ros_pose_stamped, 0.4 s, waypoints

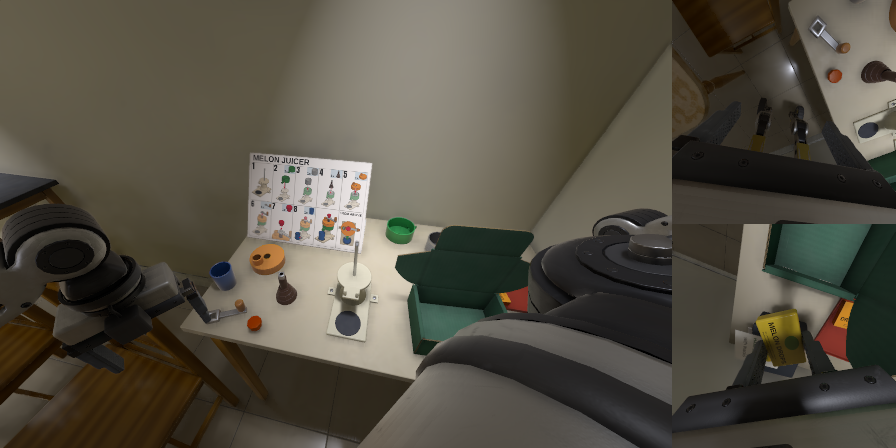R 8 -560 148, -13 -4 -99, 95 -28 -11, 48. L 398 63 215, 0 0 -100, 0 -100 0, 110. Base. Head -38 40. Camera 107 -52 580, 60 -47 -64, -61 -79 0
right_pose: {position: {x: 0.0080, y: -0.5600, z: 0.1476}, orientation: {x: -0.797, y: -0.601, z: 0.062, w: 0.024}}
right_gripper: {position: 0.0478}
left_pose: {position: {x: 0.3984, y: 0.0632, z: 0.2155}, orientation: {x: -1.000, y: 0.000, z: 0.000, w: 0.000}}
left_gripper: {position: 0.1100}
base: {forward: 0.0000, left: 0.0000, turn_left: 0.000}
head: {pan: -0.662, tilt: 0.698}

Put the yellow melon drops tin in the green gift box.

right_pose: {position: {x: 0.0965, y: -0.4658, z: 0.1214}, orientation: {x: -0.903, y: -0.426, z: 0.050, w: -0.011}}
right_gripper: {position: 0.0453}
left_pose: {position: {x: 0.3985, y: 0.0631, z: 0.2156}, orientation: {x: -1.000, y: 0.000, z: 0.000, w: 0.000}}
base: {forward: -0.0001, left: 0.0000, turn_left: 0.000}
